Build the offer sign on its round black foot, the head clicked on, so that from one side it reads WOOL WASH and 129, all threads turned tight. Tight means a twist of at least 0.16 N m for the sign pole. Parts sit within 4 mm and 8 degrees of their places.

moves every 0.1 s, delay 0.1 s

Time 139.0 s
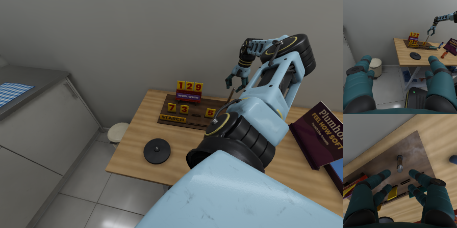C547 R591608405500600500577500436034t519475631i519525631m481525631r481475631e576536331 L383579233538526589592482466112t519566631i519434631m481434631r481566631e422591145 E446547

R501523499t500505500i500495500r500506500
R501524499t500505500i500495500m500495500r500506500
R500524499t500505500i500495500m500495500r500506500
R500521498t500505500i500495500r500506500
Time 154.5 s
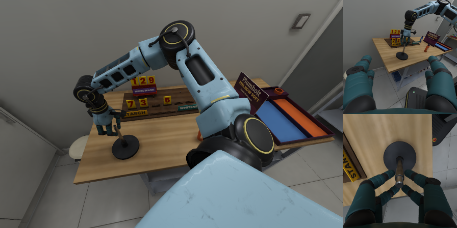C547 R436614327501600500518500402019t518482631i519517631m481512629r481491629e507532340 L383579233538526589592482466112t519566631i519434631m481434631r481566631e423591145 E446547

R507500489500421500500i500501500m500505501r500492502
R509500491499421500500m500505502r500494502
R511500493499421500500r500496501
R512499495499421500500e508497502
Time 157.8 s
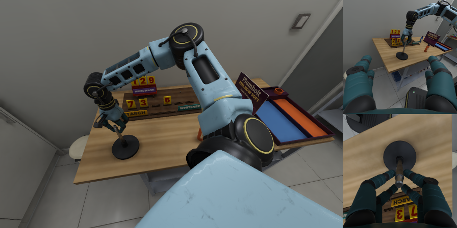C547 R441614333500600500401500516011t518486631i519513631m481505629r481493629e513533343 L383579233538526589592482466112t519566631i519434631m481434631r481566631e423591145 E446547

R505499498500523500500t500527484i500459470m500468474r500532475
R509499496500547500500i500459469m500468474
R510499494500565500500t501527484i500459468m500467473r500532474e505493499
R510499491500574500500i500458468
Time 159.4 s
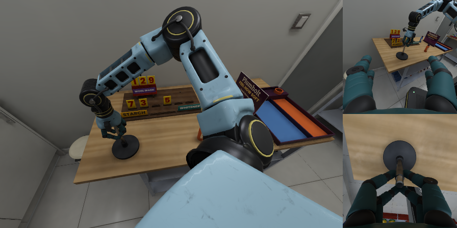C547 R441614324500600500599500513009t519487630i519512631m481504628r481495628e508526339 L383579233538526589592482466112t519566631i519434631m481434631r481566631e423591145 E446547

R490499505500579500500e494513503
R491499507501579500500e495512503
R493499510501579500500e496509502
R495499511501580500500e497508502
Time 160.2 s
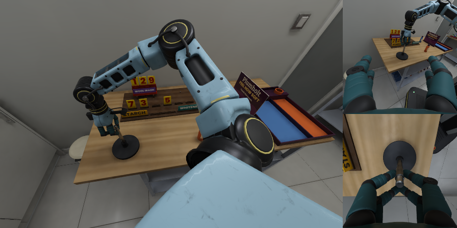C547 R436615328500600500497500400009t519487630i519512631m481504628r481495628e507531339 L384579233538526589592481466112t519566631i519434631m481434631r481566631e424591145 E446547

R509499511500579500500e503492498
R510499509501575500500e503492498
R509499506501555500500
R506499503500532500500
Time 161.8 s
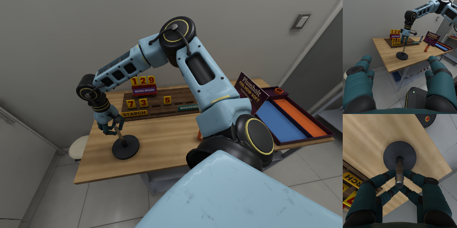C547 R436614330500600500465500406015t519484630i519515631m481507629r481492629e507531340 L384579233538526589592482466112t519566631i519434631m481434631r481566631e423591145 E446547

R502500488500421500500e500509503
R504500489500421500500t500501500i500502500m500507501r500495501e503508504
R507500489499421500500t500500501m500509502r500493502
R509499491499421500500t500499501r500493502
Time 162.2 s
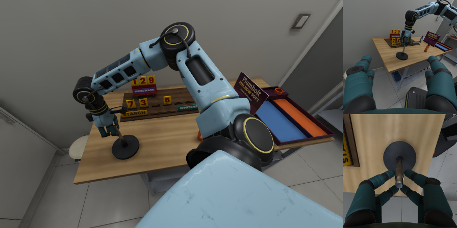C547 R437614326501600500548500413018t519483630i519517631m481511629r481489629e507533341 L383579233538526589592482466112t519566631i519434631m481434631r481566631e423591145 E446547

R511499493499421500500m500506502r500495502
R512499495500421501500r500497501e508497502
R513500497500421501500t500499500e509497502
R513500500500421500500m500501500r500498500e509497502
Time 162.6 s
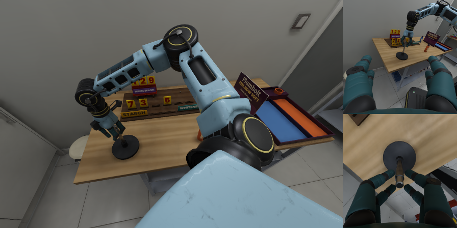C547 R440614324500600500598500480020t519482631i519518631m481517631r481483631e510533342 L383579233538526589592482466112t519566631i519434631m481434631r481566631e423591145 E446547

R514500503500421500500e509495501
R513499505500421500500e510497502
R511499507500421500500e509498502
R509499509500421500500e507497501
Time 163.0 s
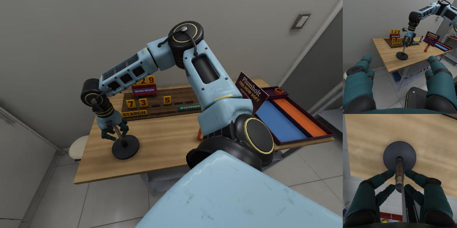C547 R443614325500600500579500561021t519481631i519518631m481518631r481481631e513532343 L383579233538526589592482466112t519566631i519434631m481434631r481566631e423591145 E446547

R507500510500420500500e506501502
R505500511500420500500e504500501
R502500512500421500500e502501501
R499499512500421500500
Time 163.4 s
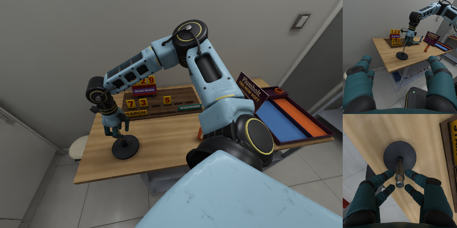C547 R445614328500600500504500600021t519481631i519518631m481518631r481481631e515532343 L383579233538526589592482466112t519566631i519434631m481434631r481566631e423591145 E446547

R497499512500421500500
R494499510500421500500e494501499
R493500508500421500500e492501498
R492500507500425500500e491502498
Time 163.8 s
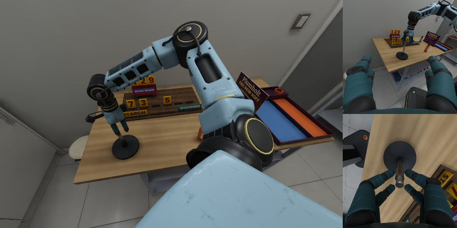C547 R443614331500600500427500568021t519481631i519518631m481518631r481481631e514532343 L383579233538526589592482466112t519566631i519434631m481434631r481566631e423591145 E446547

R494500504500444500500e493504499
Re496504500
hold
hold
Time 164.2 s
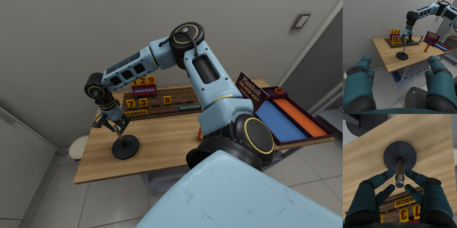C547 R441614333500600500402500518021t519481631i519518631m481518631r481481631e513533343 L383579233538526589592482466112t519566631i519434631m481434631r481566631e423591145 E446547

hold
hold
Rt500505500i500495500m500495500r500505500
hold
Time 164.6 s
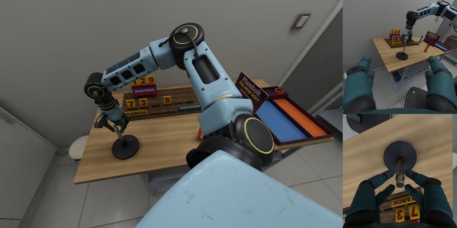C547 R441614333500600500401500515019t519482631i519518631m481517631r481482631e513533343 L383579233538526589592482466112t519566631i519434631m481434631r481566631e423591145 E446547

Rt500505500i500495500m500495500
Rt500505500i500499500m500495500r500505500
Rt500501500i500498499m500499500r500501500
Rt500511495i500481491m500483492r500516493
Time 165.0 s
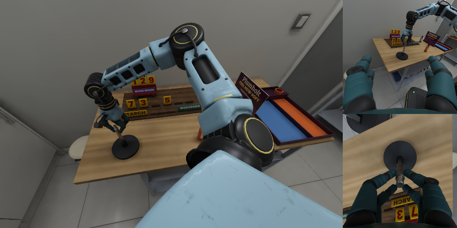C547 R441614333500600500401500516013t519486632i519516632m481512631r481487631e513533343 L383579233538526589592482466112t519566631i519434631m481434631r481566631e423591145 E446547

Rt500521488i500465479m500470481r500530481
Rt500526485i500460473m500466475r500534476
R501499499500503500500t500524486i500462474m500472479r500528479
R504499498500523500500t500526485i500461472m500471478r500530478
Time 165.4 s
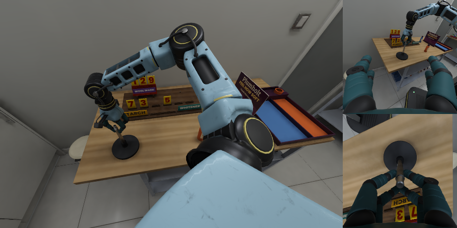C547 R441614333500600500401500516009t519488630i519513631m481504627r481494628e513533343 L383579233538526589592482466112t519566631i519434631m481434631r481566631e423591145 E446547

R508499496500547500500i500460472
R510499494500565500500m500470477r500530477
R510499492500574500500e504491498
R508499490500578500500
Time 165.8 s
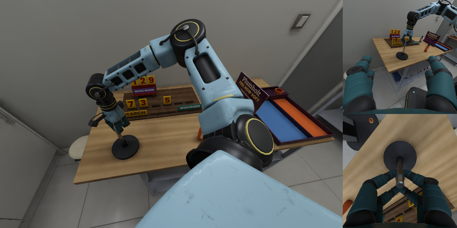C547 R443614331500600500426500568009t519488630i519513631m481504627r481495628e514530342 L383579233538526589592482466112t519566631i519434631m481434631r481566631e423591145 E446547

R506499489500579500500
R504499488500579500500
R501499487500579500500
R499499488500580500500e491489492
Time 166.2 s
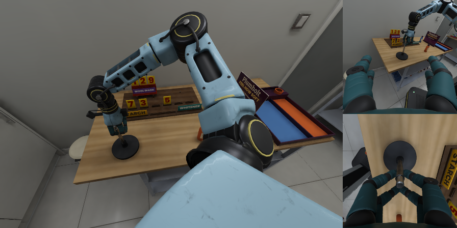C547 R445615328500600500503500600009t519488630i519513631m481504627r481495628e513526340 L383579233538526589592482466112t519566631i519434631m481434631r481566631e423591145 E446547

R496499489500580500500e492497496
R494499490500580500500e490498496
R492499492500579500500i500461472m500471478r500530478e489500496
R491499494500579500500e490503498
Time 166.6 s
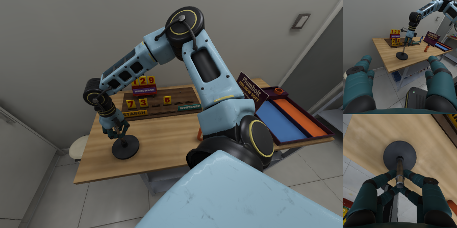C547 R443615325501600500578500562009t519488630i519513631m481504627r481495628e510525339 L383579233538526589592482466112t519566631i519434631m481434631r481566631e423591145 E446547

R490499496500579500500e492508500
R489499499500579500500e493511502
R489499502501580500500e493513503
R490499504501580500500e494512503
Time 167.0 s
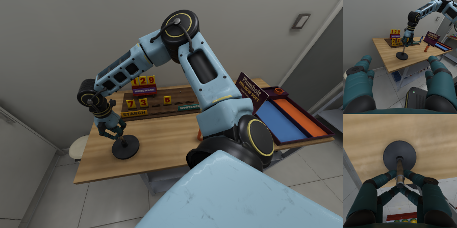C547 R440615324501600500598499481009t519488630i519513631m481504627r481495628e508527339 L383579233538526589592482466112t519566631i519434631m481434631r481566631e423591145 E446547

R491499506501580500500e495512503
R493499508501579501500e496509502
R495499510500579501500e498507502
R498499511500579501500e499504501
